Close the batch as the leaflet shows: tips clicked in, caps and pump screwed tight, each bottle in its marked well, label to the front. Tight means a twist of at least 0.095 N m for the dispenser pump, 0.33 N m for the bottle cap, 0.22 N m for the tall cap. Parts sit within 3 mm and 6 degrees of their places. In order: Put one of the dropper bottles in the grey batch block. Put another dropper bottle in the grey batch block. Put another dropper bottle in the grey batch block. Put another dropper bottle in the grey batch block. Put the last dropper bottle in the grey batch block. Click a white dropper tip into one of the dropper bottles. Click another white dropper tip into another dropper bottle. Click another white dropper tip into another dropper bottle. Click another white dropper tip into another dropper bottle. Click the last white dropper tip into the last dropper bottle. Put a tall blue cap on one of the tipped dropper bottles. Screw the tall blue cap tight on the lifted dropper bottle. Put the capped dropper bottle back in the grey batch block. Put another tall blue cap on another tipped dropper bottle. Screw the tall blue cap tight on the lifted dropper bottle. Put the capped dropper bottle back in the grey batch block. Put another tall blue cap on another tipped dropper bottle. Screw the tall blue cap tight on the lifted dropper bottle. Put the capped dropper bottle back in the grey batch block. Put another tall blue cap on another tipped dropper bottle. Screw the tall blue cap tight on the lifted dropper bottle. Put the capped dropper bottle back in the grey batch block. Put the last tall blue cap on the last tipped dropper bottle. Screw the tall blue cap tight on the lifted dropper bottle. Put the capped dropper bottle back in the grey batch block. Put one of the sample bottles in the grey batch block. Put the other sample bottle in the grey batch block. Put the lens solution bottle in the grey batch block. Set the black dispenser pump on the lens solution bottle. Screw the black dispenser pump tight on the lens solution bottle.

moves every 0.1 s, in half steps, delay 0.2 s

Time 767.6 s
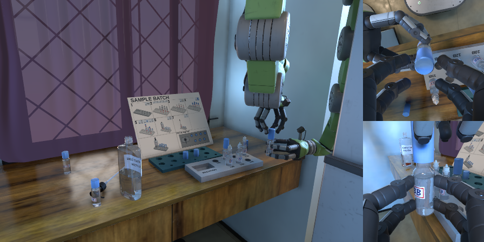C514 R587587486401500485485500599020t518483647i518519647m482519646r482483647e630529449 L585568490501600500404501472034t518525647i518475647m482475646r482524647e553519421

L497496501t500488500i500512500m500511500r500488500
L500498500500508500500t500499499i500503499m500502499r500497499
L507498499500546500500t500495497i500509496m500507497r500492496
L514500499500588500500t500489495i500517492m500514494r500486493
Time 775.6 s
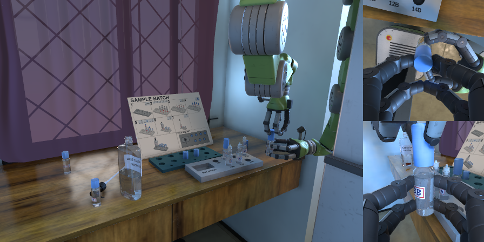C514 R587587486401500485485500599018t518484646i518519647m482519646r482484646e630530448 L589568482500600500583500555016t519515645i518483646m482496641r482505641e551511415

L482500499502616501500
L482500504502616501500
L483498507500610500500t499476487i500536479m500524484r500476484
L488498505500570500500t500491497i500514495m500509496r500491496
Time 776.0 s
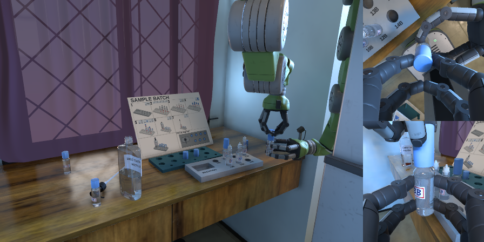C514 R587587486401500485485500599018t518484646i518519647m482519646r482484646e630530448 L585569482500600500597500475016t519515645i518483646m482496641r482505641e550508413

L496498500500528500500t500501500i500500501m500500501r500500501
Li500499500m500499500r500501500
Lt500501499i500498499m500499499r500501499
Lt500501499i500498499m500499499r500501499
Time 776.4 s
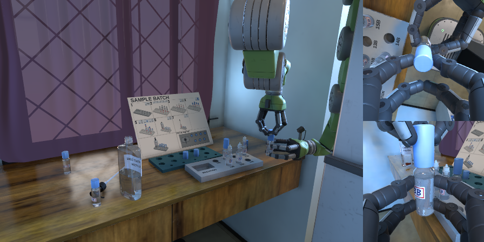C514 R587587486401500485485500599018t518484646i518519647m482519646r482484646e630530448 L583569483500600499571500430019t519517646i518482646m482495642r482506642e549506414

Lt500505500i500495500m500492501r500508501
Lt500508500i500494500m500487503r500512503
Lt500506501i500496501m500486504r500513504
Lm500489503r500510503
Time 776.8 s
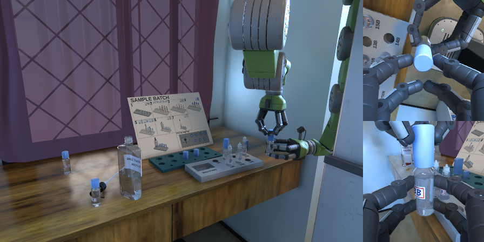C514 R587587486401500485485500599018t518484646i518519646m482519646r482484646e630530449 L583568483500600499571500430025t519519645i518479646m482492642r482509642e549506414

Lm500493502r500507502
hold
L501500498500492500500t499500500
L507500495500454500500
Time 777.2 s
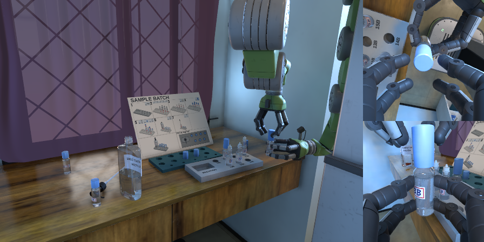C514 R587587486401500485485500599018t518484646i518519646m482519646r482484646e630530449 L583568483500600499571500430035t519525646i518475647m482478646r482522646e549506414

L512498491500410500500r500501501
L516498491502388501500
L519500494502384501500m500499500
L519500499500384500500
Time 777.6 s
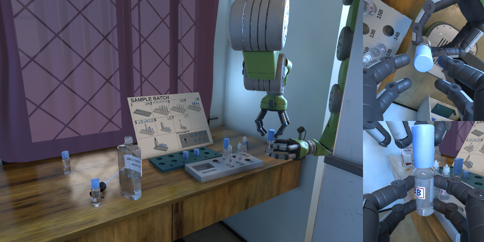C514 R587587486401500485485500599018t518484646i518519646m482519646r482484646e630530449 L584568482500600499590500456035t518525646i518475647m482476646r482524646e550508414

L517500502500384500500
L517498507500384500500
L515498510501384498500
L511498513501384498500
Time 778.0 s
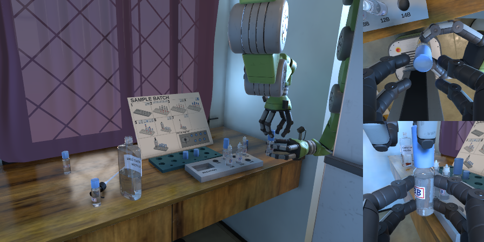C514 R587587486401500485485500599018t518484646i518519646m482519646r482484646e630530449 L588569482500600500593500537035t518525646i518475647m482475646r482525647e551511415

L509500514500384500500
L505500516500384500500
L499498518500384500500
L496498516500384500500
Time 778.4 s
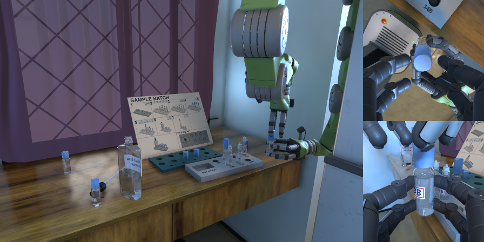C514 R587587486401500485485500599018t518484646i518519646m482519646r482484646e630530449 L591569485500600500534500594035t518525646i518475647m482475646r482525647e553514418

L494498515500384500500
L489500512500384500500
L485500510500384500500
L482500508500384500500
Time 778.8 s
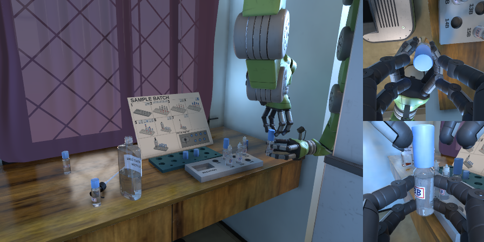C514 R587587486401500485485500599018t518484646i518519646m482519646r482484646e630530449 L590568489500600500453500588035t518525646i518475647m482475646r482525647e554516421

L481498506500384500500e496504503
L481498501500384500500e495502497
L481500497500390500500
L488500496500430500500
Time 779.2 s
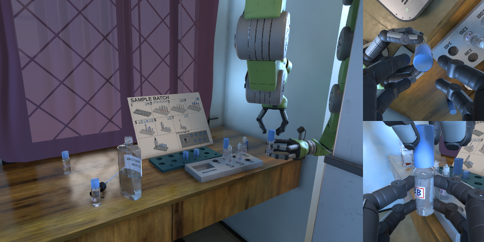C514 R587587486401500485485500599018t518484646i518519646m482519646r482484646e630529449 L587568491500600500403500523035t518525646i518475647m482475646r482525647e554517423

L495498497
L499498497500496500500
hold
hold
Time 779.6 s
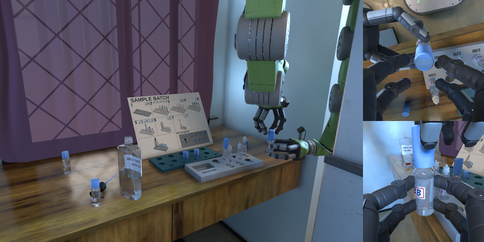C514 R587587486401500485485500599018t518484646i518519646m482519646r482484646e630529449 L585568491500600500404500472035t518525646i518475647m482475646r482525647e553518422

hold
hold
hold
Lt500498501i500503500m500502501r500496500
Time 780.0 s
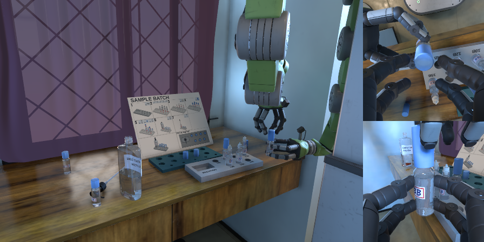C514 R587587486401500485485500599018t518484646i518519646m482519646r482484646e630529449 L585568491500600500404500471035t518525646i518475647m482475646r482525647e553518422

L500500496502500501500t500492501i500509500m500508501r500491500
Lt500488500i500513500m500512500r500488500
L500500496500508500500t500488500i500512500m500513500r500489500
L506498497500546500500t500489496i500516494m500516494r500484494
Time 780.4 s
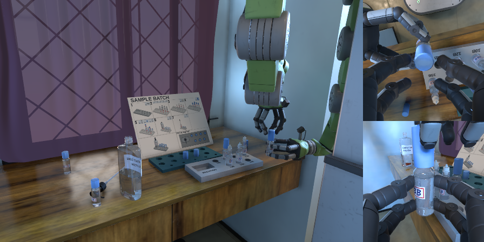C514 R587587486401500485485500599018t518484646i518519646m482519646r482484646e630529449 L585569491500600500404500471030t518523647i518477647m482477647r482522647e553518422

L513500498500586500500t500475486i500536478m500532480r500467479
L518500496500606500500t500464476i500550461m500541466r500458465
L517498493500610500500t500467479i500545467m500532475r500467475
L515498490500612500500t500464475i500549461m500536471r500464470
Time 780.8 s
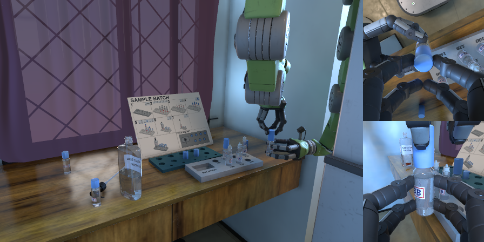C514 R587587486401500485485500599018t518484646i518519646m482519646r482484646e630529449 L586569491500600500400500502018t518517647i518483647m482494643r482505643e553518422

L512498486500612500500t501463474i500551458m500537469r500463468
L509498482500612500500r500462468
L507498483501612498500
L503498481500612500500
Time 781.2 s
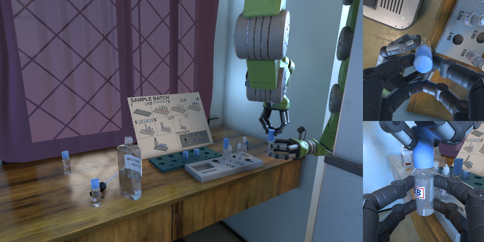C514 R587587486401500485485500599018t518484646i518518646m482519646r482484646e630529449 L589569489500600500432500574016t518515646i518484646m482495641r482504641e554516421

L501498480500612500500
L497498480500612500500
L493498483500604500500
L495498488502566501500
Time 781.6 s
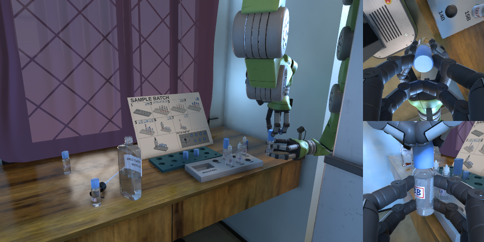C514 R587587486401500485485500599018t518484646i518518646m482519646r482484646e630529448 L591569486500600500507500600016t520515645i518484646m482495641r482504641e553514419

L497498494502526501500t497463476
hold
L498498499500502500500
hold
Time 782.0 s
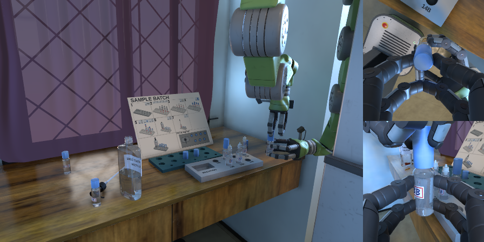C514 R587587486401500486486500599018t518484646i518518646m482518645r482484646e630529448 L590569483500600500553500585016t520515645i518484646m482495641r482504641e552513417

hold
Li501551458
Li501551458
L497498496500516500500i501551458
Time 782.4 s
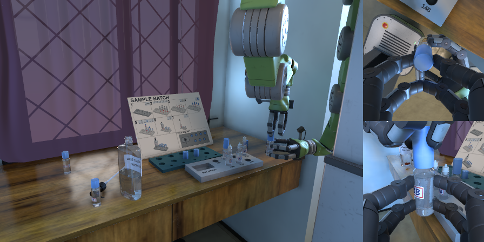C514 R587587486401500486486500599018t518484646i518518646m482518645r482484646e630529448 L590569484500600500553500585016t519515645i518484646m482495641r482504641e552513417

L495498493500542500500i501551457
L493498492502548501500i501551457
Li501551457
L496498498500510500500i501551457
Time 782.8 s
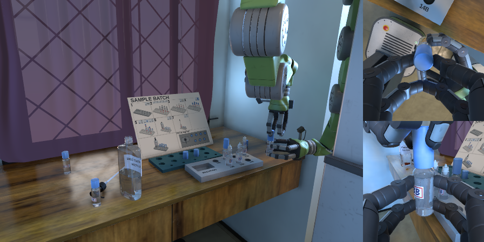C514 R587587486401500486486500599018t518484646i518518646m482518645r482483646e629529448 L590569483500600499563500578016t519515645i518484646m482495641r482504641e552513416

Li502551457
Li502551457
Li502551457
Li502551457
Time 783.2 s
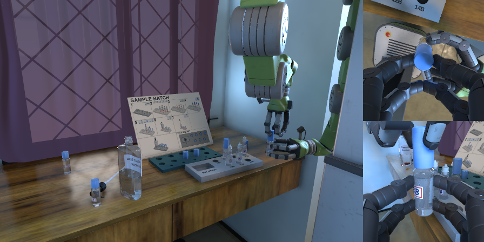C514 R587587486401500486486500599018t518484647i518518646m482517645r482483647e629529448 L589569482500600499572500570016t519515645i518484646m482495641r482504641e552512416

Li502551457
Li502551457
Li502551457
Li502551457
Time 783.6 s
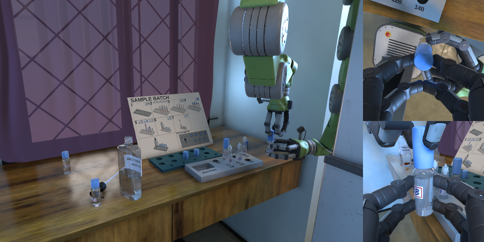C514 R587587486401500486486500599018t518484647i518518646m482517645r482483647e629529448 L589569483500600499572500570016t519515645i518484646m482495641r482504641e552512416

Li502551457
L500498500502500501500t499465478i502550460m500536471r500464471
L501498503502478501500t499467481i502547464m500533475r500466474
Ri500452467m500454469 L503498506502454501500t499469482i503545466m500531477r500468476
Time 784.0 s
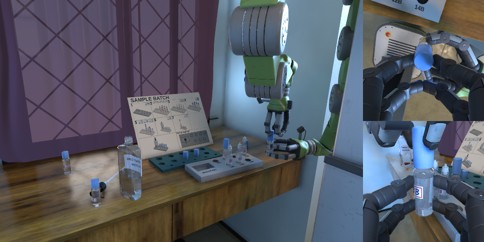C514 R587587486401500486486500599018t518484647i518518646m482517645r482483647e629529448 L589569483500600499572500570016t519515645i518484646m482495641r482504641e552512416

Rt500528484i500461477m500463479r500538476 L503498504500460500500t499471484i503544469m500530479r500470479
Rt500507495i500485494m500487495r500514493 Li503543470m500529480r500471479
Rt500490500i500507500m500508501r500492500 Lt500472485i503542471m500528481r500472480
Rt500487500i500511500m500512501r500488500 Li503542472r500472481
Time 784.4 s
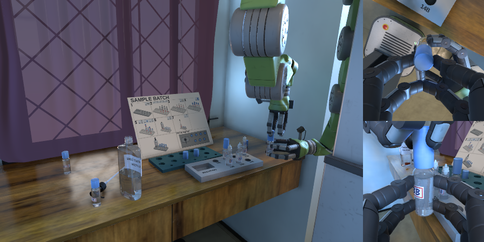C514 R587587486401500486486500599018t518484647i518518646m482518645r482483646e630529448 L590569483500600499554500584016t518516646i518484646m482495642r482504641e552513417

Rt500487500i500513500m500513501r500487500 Lt500473486i503541472m500527482
Rt500493500i500509500m500509501r500491500 Lt500477489i503536478m500521487r500478487
Rt500499500i500503500m500503500r500497500 Lt500484493i503528485m500513493r500486493
Ri500499500m500499500r500501500 Lt500489496i504520490m500506497r500493497
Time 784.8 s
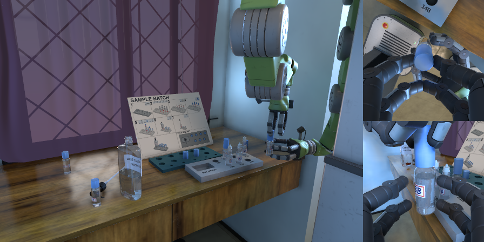C514 R587587486401500485485500599039t519472646i518527646m482527646r482473646e630529449 L590569484500600499553500585016t518516646i518484646m482495642r482504642e552513417

Li504520490
Lt500487495i504520490m500508496
Lt500485494i504520491m500509496r500491496
Li504520491
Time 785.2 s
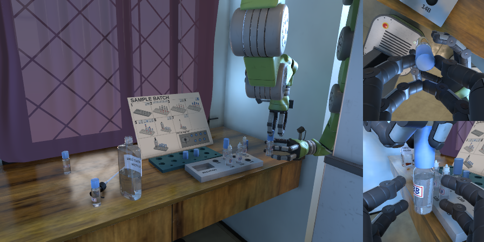C514 R587587486401500485485500599043t519470646i518530646m482529646r482471646e630529449 L590569484500600499553500585017t518518647i518485646m482493642r482505642e552513417

Li504520491
Li504520491
Li503520491
Li503519491
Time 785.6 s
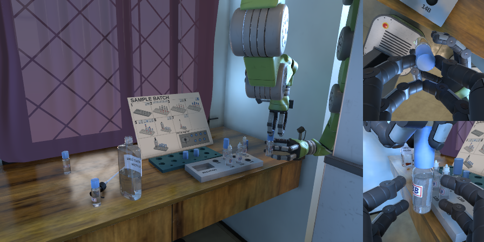C514 R587587486401500485485500599042t519471646i518529646m482529646r482471646e630529449 L590569484500600499553500585017t518518647i518485646m482493642r482505642e552513417

Li503519491
Li503519491
Li503519491
Li503519491
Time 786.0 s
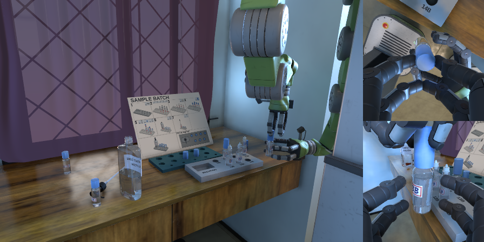C514 R587587486401500485485500599042t519471646i518529646m482529646r482471646e630529449 L590569484500600499553500585017t518518647i518485646m482493642r482505642e552513417

Li503519491
L498498499i503519492
L484498496i503520492
L465498493i503520492
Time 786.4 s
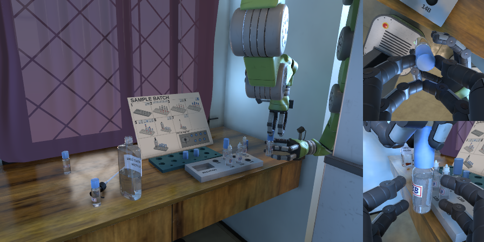C514 R587587486401500485485500599042t519471646i518529646m482529646r482471646e630529449 L590569484500600499553500585017t518518647i518484645m482493642r482505642e552513417

L451494494503502499500i503520491
L446486503503504499500i503520491
L447466522501510498500i503520491
L449448543501514498500i503520491
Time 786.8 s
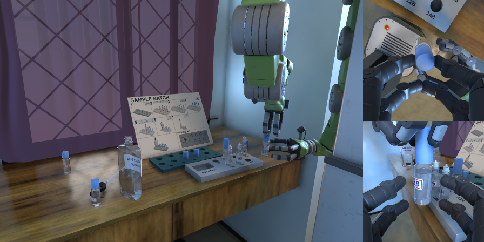C514 R587587486401500485485500599042t519471646i518529646m482529646r482471646e630529449 L584569483501600500554500584018t518518647i518484646m482493642r482505642e550513414

L448450558501516498500t500484493i503522490m500511495r500490494
L447470565500518500500i503522490
L444506565501518498500t500485494i503519491m500509496r500492495
L447540560503518499500t500482492i503524488m500513493r500487493
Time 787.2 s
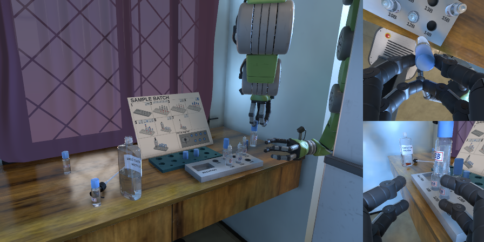C514 R587587486401500485485500599042t519471646i518529646m482529646r482471646e630529449 L573560491503600501561498579017t518518646i518484646m482493642r482505642e548510418

L456566549503518499500t501478490i503529485m500518490r500482490
L466574538504516497500t501475488i502534481m500522487r500478487
L480566521505510498500t501472485i502537477m500526483r500475483
L493548505504506500500t500470483i502541473m500529480r500472480
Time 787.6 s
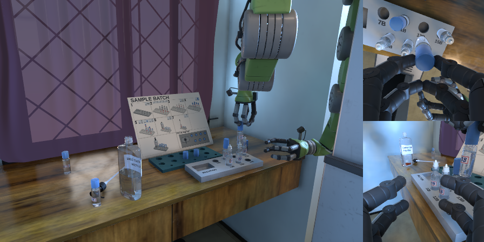C514 R587587486401500485485500599042t519471646i518529646m482529646r482471646e630529449 L562567504504600500571497571017t518517646i518484646m482494642r482505642e547509428

L500526496t500469482i502542472m500530479r500471479
Lt500470483i502542472
L502500496t500475487i502536478m500524485r500476485
Lt500481492i503528486m500516492r500484492
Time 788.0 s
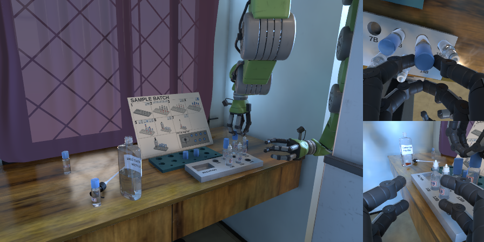C514 R587587486401500485485500599042t519471646i518529646m482529646r482471646e630529449 L560577507504600501575496566016t518516646i518484645m482495642r482504642e547512430

Lt500487495i503521491m500508496r500491496
Li503521491m500509496
Li503521491
Li503520491r500491495
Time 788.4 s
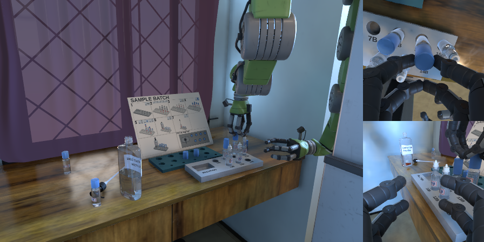C514 R587587486401500485485500599042t519471646i518529646m482529646r482471646e630529449 L560578507504600502575496566017t518517646i518484646m482494642r482505642e547512429

Li503520492m500509496r500491496
Li503519492r500492496
Li503519492
Li503519492
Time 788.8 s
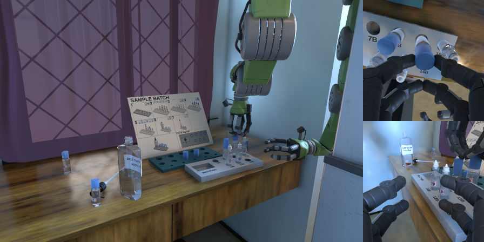C514 R587587486401500485485500599042t519471646i518529646m482529646r482471646e630529449 L560578507504600502575496566017t518517646i518484646m482494643r482505642e547512429

Li503519492m500508496
Li503519492
Li503519492
L499502497i503519492
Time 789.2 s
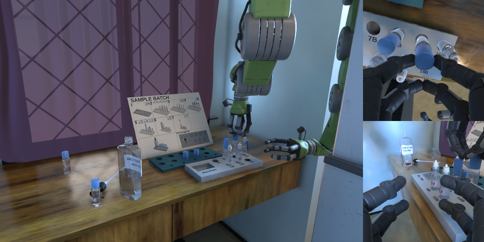C514 R587587486401500485485500599042t519471646i518529646m482529646r482471646e630529449 L560578507504600502575496567017t518517646i518484646m482494643r482505642e547512429

L500514496502500501500i503519492
L501526494505500503500i503519492
L501532494i503519492
L500530496i503519492
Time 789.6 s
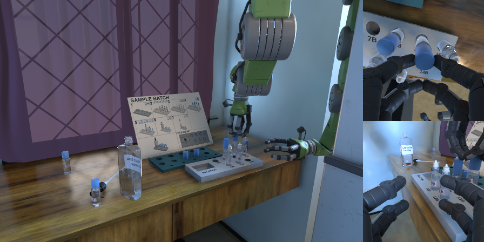C514 R587587486401500485485500599042t519471646i518529646m482529646r482471646e630529449 L560579507504600502575495566017t518517646i518484646m482494643r482505642e547513429

L501518498i503519492
Li503519492
L499500497i503519492
Li503519492
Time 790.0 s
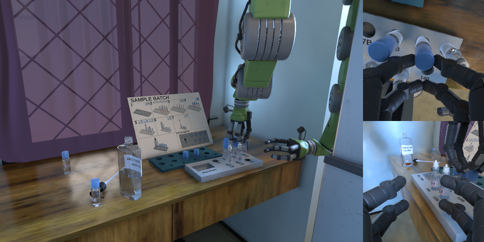C514 R587587486401500485485500599042t519471646i518529646m482529646r482471646e630529449 L560585506503600504575495566017t518517646i518484646m482494643r482505642e547514428

Li503519492
Li504519492
Li504519492
Li504519492
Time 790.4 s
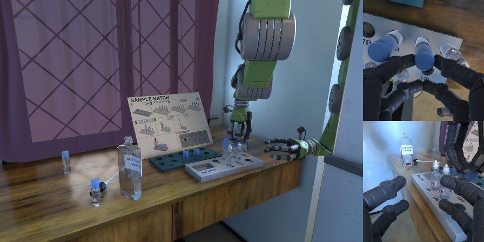C514 R587587486401500485485500599042t519471646i518529646m482529646r482471646e630529449 L560585506503600504575495566017t518517646i518484646m482494643r482505642e547515428

Li504519492
Li504519492
Li504518492
Li504518492
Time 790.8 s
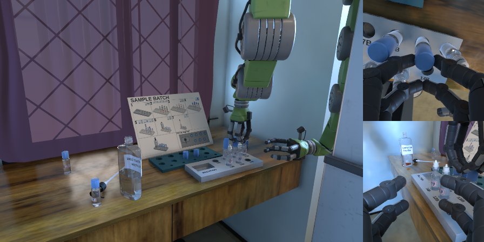C514 R587587486401500485485500599042t519471646i518529646m482529646r482471646e630529449 L560585506503600504575495566017t518517646i518484646m482494643r482505642e547515428

Li504518492
Li504519492
Li504519492
Lt500490496i503514495m500506497r500494497
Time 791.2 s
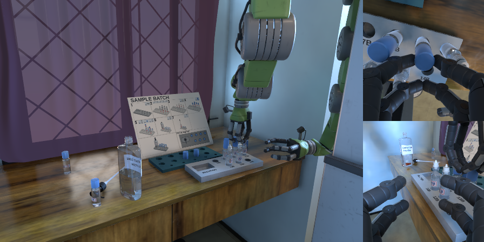C514 R587587486401500485485500599042t519471646i518529646m482529646r482471646e630529449 L560585506503600504575495566017t518517646i518484646m482494643r482505642e547515428

Lt500496499i501505499m500502499r500498499
Lt500501500i500499500m500499500r500501500
Lt500501500i500499500m500499500r500501500
Lt500502500i500498500m500498500r500502500
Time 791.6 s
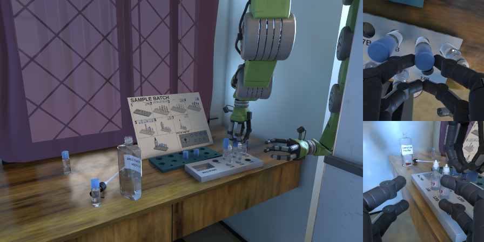C514 R587587486401500485485500599042t519471646i518529646m482529646r482471646e630529449 L560585506503600504575495566018t518517646i518484646m482493643r482505643e547515428

Lt500502500i500498500m500498500r500502500
Lt500506500i500494500m500492501r500508501
Lt500506500i500493500m500488503r500514503
Lt500504500i500495500m500487503r500514503
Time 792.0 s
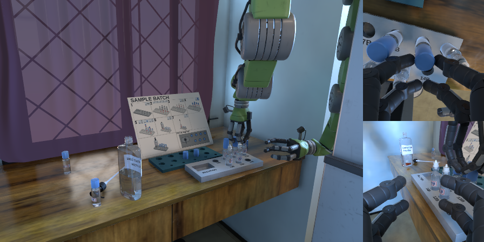C514 R587587486401500485485500599042t519471646i518529646m482529646r482471646e630529449 L560585506503600504575495566023t518520647i518481646m482491643r482507643e547515428

Lr500511502
Lm500494501r500506501
hold
Lr500502501
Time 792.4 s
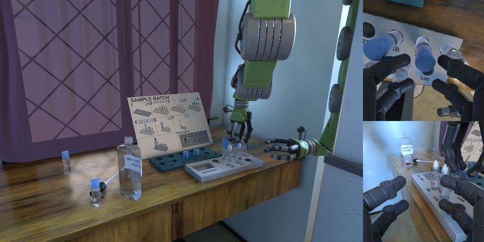C514 R587587486401500485485500599042t519471646i518529646m482529646r482471646e630529449 L560585506503600504575495566034t518525647i518475646m482479646r482521646e547515428

hold
L501496498t500502499i500498500m500497500r500503500
L501482498t500502500
L499466497r500502500
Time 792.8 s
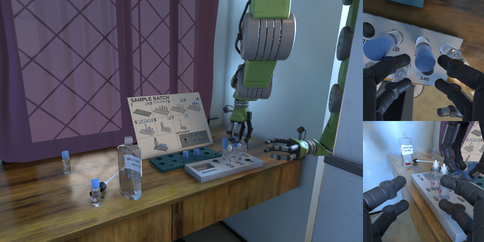C514 R587587486401500485485500599042t519471646i518529646m482529646r482471646e630529449 L560585506503600504575495566034t518525647i518475646m482476646r482525647e547515428

L494448499500498500500e499480502
L486438501498494499500
L464452508497492501500
L441480513497490501500
